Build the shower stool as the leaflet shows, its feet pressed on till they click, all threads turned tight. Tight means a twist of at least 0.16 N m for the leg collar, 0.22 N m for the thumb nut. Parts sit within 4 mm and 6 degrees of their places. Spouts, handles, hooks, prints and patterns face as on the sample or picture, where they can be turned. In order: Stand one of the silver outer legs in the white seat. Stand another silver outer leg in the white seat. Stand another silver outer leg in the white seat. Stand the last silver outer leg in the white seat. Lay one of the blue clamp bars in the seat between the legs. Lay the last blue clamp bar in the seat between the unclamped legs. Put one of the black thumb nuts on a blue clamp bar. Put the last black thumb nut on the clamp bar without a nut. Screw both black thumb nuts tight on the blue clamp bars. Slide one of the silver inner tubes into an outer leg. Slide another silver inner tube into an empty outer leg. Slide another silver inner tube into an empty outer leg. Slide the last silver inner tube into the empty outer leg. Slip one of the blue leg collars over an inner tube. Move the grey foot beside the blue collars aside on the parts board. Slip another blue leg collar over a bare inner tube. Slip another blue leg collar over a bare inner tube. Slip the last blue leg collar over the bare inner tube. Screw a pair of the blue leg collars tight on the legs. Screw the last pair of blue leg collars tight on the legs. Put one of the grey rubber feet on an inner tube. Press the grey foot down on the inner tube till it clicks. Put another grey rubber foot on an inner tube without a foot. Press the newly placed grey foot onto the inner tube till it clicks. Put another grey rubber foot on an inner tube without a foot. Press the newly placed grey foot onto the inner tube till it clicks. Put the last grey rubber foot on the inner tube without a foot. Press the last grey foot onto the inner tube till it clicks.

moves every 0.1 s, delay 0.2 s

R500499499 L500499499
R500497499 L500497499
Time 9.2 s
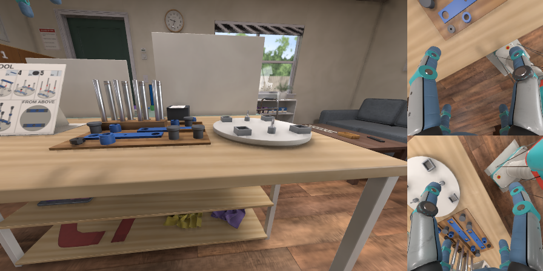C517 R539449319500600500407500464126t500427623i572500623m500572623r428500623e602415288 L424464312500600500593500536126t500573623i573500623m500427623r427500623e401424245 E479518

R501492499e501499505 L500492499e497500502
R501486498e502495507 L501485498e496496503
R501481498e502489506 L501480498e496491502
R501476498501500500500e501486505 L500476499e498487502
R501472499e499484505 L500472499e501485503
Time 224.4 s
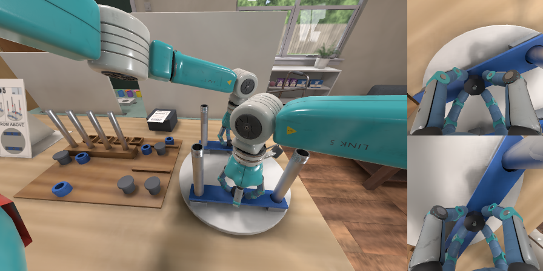C536 R523581299500600500464500407034t500475623i523500623m500523623r475500623e573507250 L527581348500600500596500528034t500524622i524500623m500476623r477500623e464505321 E532536

Ri503500500
Rt500498500r498500500 Lt500499501i497500500m500502501r502500501
Rm500501500 L499499500t500498501i496500500m500503501r503500501
L498500500501501500500t500497501
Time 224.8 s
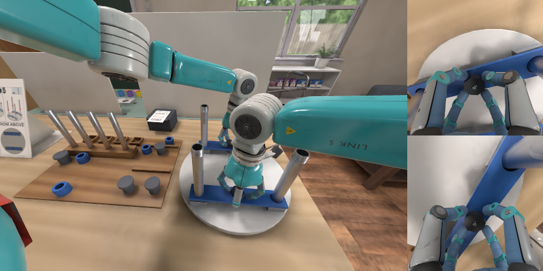C536 R523581299500600500464500407037t500475623i525500623m500526623r475500623e573507250 L527581348500600499593500537033t500523622i524500623m500476622r477500622e464505321 E532536

L498500499501502500500t500500501i500500501m500501500r501500500
L499500499500503500500t500491496i486500494m500515493r515500493
L499500499500507500500t500481489i473500484m500527484r528500483
L499499499500512500500t500475484i465500475m500534476r535500475
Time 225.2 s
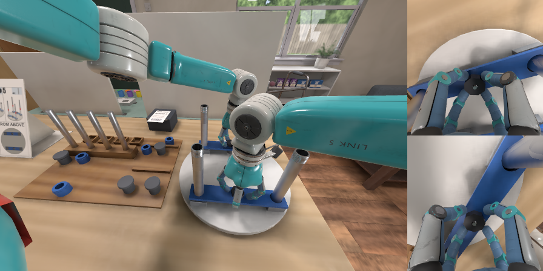C536 R523581299500600500464500407039t500474622i526500623m500526623r473500623e573507250 L527581348500600500594500535031t500522624i523500623m500477623r478500623e463505321 E532536

L499498500500514500500i466500477m500533478r534500477
L499498500500515500500i467500478
L499498499500515500500t500477486r533500477
L499498499500516500500
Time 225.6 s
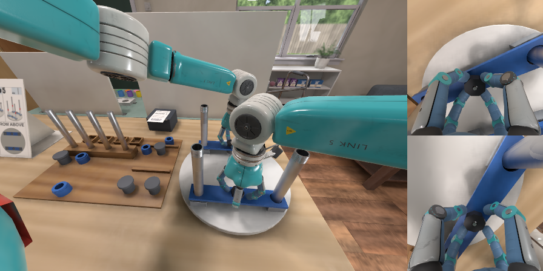C536 R523581299500600500464500407039t500474622i526500623m500526623r473500623e573507250 L527581348500600500598500519026t500520622i520500622m500480622r481500622e463505321 E532536

L499498500500516500500
L499498499500514500500
L499498499500509500500
hold
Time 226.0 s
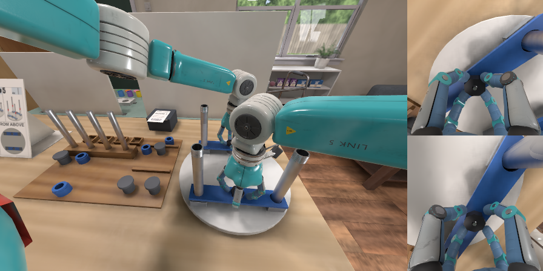C536 R523581299500600500464500407039t500474622i526500623m500526623r473500623e573507250 L527581348500600500600500495026t500520622i521500622m500480622r481500622e464504322 E532536

hold
L499498499500506500500
L499498499500512500500
L499498499500514500500
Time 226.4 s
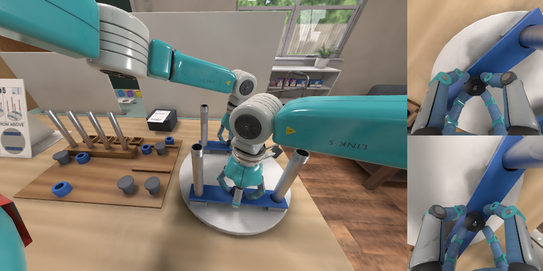C536 R523581299500600500464500407039t500474622i526500623m500526623r473500623e573507250 L527581348500600500600500491026t500520622i521500622m500480622r481500622e464504322 E532536

L499498499500513500500
L500498499500509500500
hold
hold
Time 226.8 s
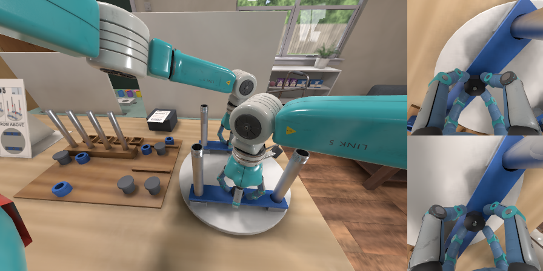C536 R523581299500600500464500407039t500474622i526500623m500526623r473500623e573507250 L527581348500600500596500474026t500520622i521500622m500480622r481500622e464504322 E532536

Lt500482490i474501485m500525486r526501485
L499497499500497500500t500494497i490500496m500509496r510500496
L499497499501482500500t500501500i501500500m500499500r499500500
L499498499501466500500t500502500i502500500m500498500r498500500
L499498500500458500500t500502500i502500500m500498500r498500500e500506497
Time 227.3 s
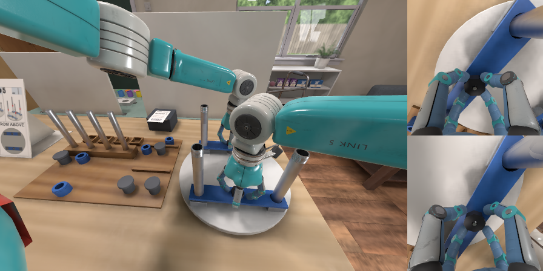C536 R523581299500600500464500407039t500474622i526500623m500526623r473500623e573507250 L527581348500600500597500474027t500520622i521500622m500480622r480500622e464504322 E532536

L499498500500459500500
L500499499500473500500
hold
hold
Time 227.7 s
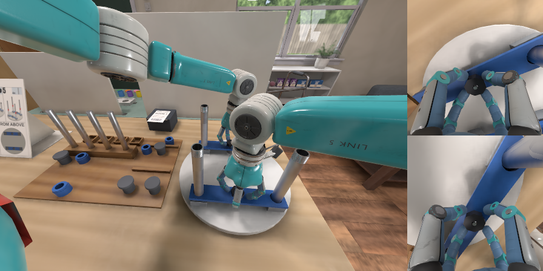C536 R523581299500600500464500407039t500474622i526500623m500526623r473500623e573507250 L527581348500600500594500534033t500524622i524500622m500477622r477500623e463505321 E532536

hold
L499499499500501500500t500497501i497500501m500503501r504500501
hold
L499499499500502500500t500501500i496500500r504500500
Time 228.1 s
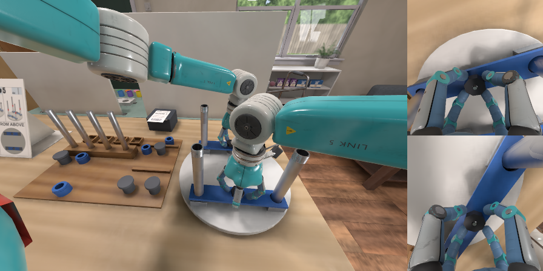C536 R523581299500600500464500407039t500474622i526500623m500526623r473500623e573507250 L527581348500600500593500537033t500523622i524500622m500477622r477500623e464505321 E532536

L499499499500503500500t500496498i493500497m500506498r507500497
L499499499500508500500t500485492i479500489m500520489r521500488
L500499499500513500500t500476487i468500480m500531480r532500479
L500499499500515500500t500474485i465500476m500533477r535500475
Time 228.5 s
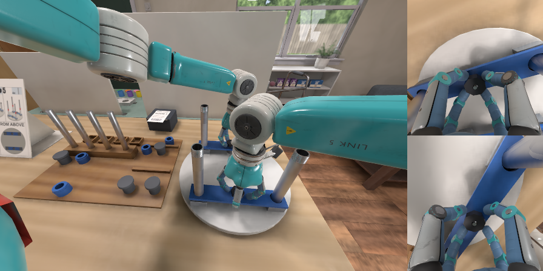C536 R523581299500600500464500407039t500474622i526500623m500526623r473500623e573507250 L527581348500600500594500533030t500522623i522500623m500479623r479500623e463505321 E532536

L500498499500515500500t500476486r534500476
L500498499500510500500
hold
hold
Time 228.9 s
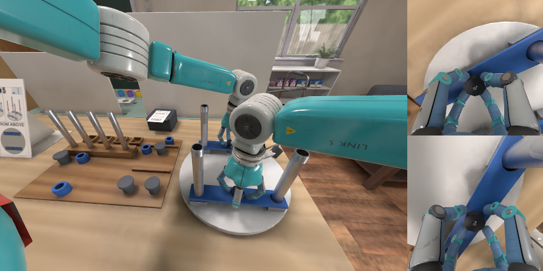C536 R523581299500600500464500407039t500474622i526500623m500526623r473500623e573507250 L527581348500600500599500513026t500520622i521500622m500481622r481500622e464505321 E532536

R500488499t500497500i503500500m500503500r497500500 L500498499500502500500t500481490i473500484m500526485r527500484
R500477499 L500498499500503500500t500493497i490500496m500510496r510500496
R501464497500499500500m500503500 L500498499500503500500t500501500i501500500m500499500r499500500
R502454494500498500500 L499496499500503500500t500502500i502500500m500498500r498500500
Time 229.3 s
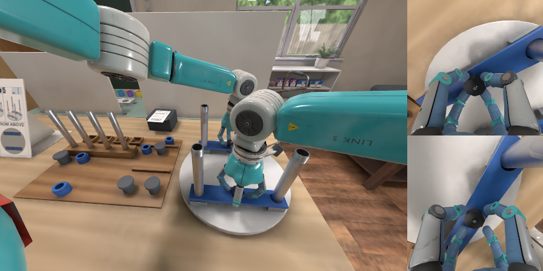C536 R523578299500600500464500407042t500472623i528500623m500528623r472500623e573506251 L527581348500600500599500512027t500520622i521500622m500480622r481500622e464505321 E532536

R505447490500497500500t500499501 L499488499501501500500t500503500i503500500m500498500r497500500
R507448486500496500500 L499477499501498500500t500503500i502500500m500497500r497500500
R511455480500494500500 L494464494500499500500
R515464474500491500500 L488456488500502500500t500502500i502500500m500497500r496500500
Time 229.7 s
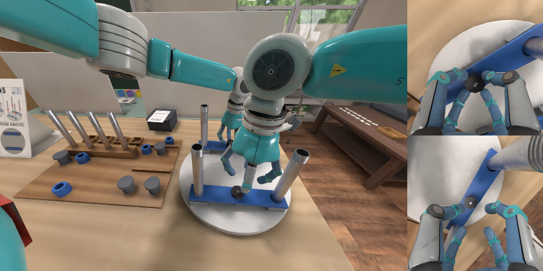C536 R525559296500600500467500406046t500470623i529500623m500530623r470500623e581497252 L527578348500600500599500510033t500524622i524500623m500478622r478500623e463504322 E532536

R521471468499488500500 L480454482500504500500i502500500m500497500r496500500
R526475463499485499500 L475454479500505500500t500502500i502500500
R531477462500483500500e538491477 L470455479500505500500
R533477463500483500500 L467457481500506500500m500499500
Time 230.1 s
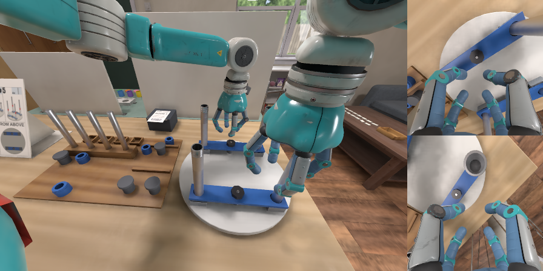C536 R532544285500600500481500402046t500470623i529500623m500530623r470500623e594490249 L521561342500600500600500507038t500526622i526500623m500474623r474500623e452497328 E532536

R535477464499484500500 L461463483500507500500t500501500
R536477465499484499500 L455469485500507500500t500500501i501500500
R537477467499483499500 L450479488499510501500
R539477469499483500500 L447487492499513501500
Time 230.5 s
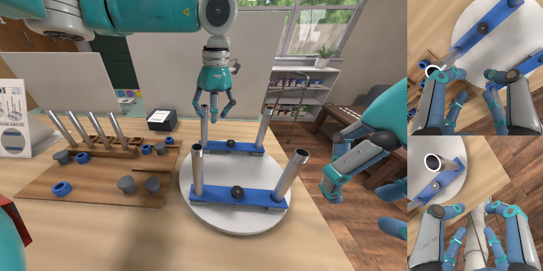C536 R547535269500600501506501400046t500470623i529500623m500530623r470500623e610484238 L505544335500600501600500498041t500528622i527500623m500473623r473500623e435489332 E532536

R540477470499484500500 L445493500500513500500
R540476471500484500500 L444497507500512500500m500499501
R540476472500484500500 L445499512499511501500
R541477472499484500500 L446499515499511501500
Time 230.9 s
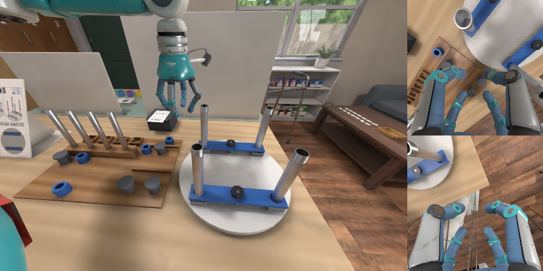C536 R565525256500600500530500405046t500470623i529500623m500530623r470500623e625476221 L483539333500600501598500481041t500527623i528500623m500473623r473500623e413482330 E532536

R542477473499483500500 L446499517500511501500
R541476473500483500500 L446499518500511500500
R541476473500483500500 L446499518500511500500
R541477472499483499500 L446499516500511500500
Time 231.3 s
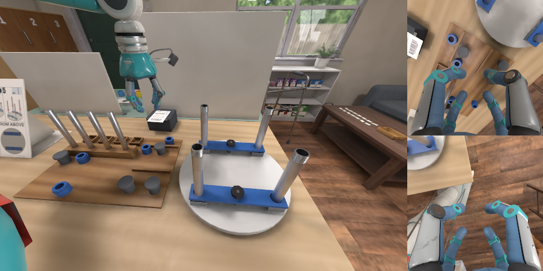C536 R583515245500600500553501415046t500470623i529500623m500530623r470500623e634467197 L459539340500600500594500465042t500527623i528500623m500472624r473500623e393473321 E532536

R542477472499483499500 L447499514500511501500
R541477472500484500500 L450499510500511501500
R539477472500484500500 L460498506500509500500
R535479474500485500500 L473498502500506500500
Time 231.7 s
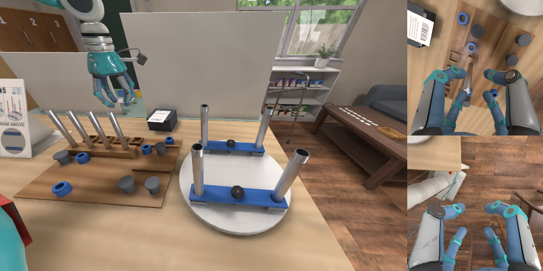C536 R603505232500600500573500432046t500470623i529500623m500530623r470500623e631454165 L434540347500600500586500449042t500527623i528500623m500472624r473500623e379460307 E532536

R527483480500488500500 L487499501
R518488486499492500500 L496500500
R509494493499495500500
R503498497
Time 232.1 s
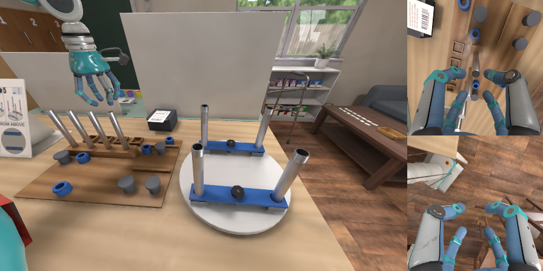C536 R615498224500600501584501445046t500470623i529500623m500530623r470500623e625447152 L427539348500600500584500445042t500527623i528500623m500472624r473500623e377456304 E532536

hold
hold
hold
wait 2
R500499500 L500499500
